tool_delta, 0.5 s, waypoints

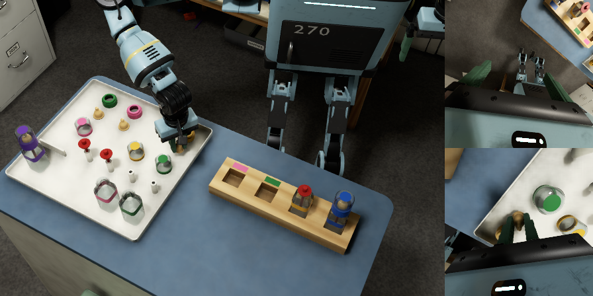R -122 1195 883, -1 100 0, -88 -1 -47, 21. L 478 822 862, 0 100 0, -99 0 12, 110. Base. Camera 2019, 0 81 59, 100 0 0

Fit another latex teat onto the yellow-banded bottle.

R573458430500501476499 L500500500
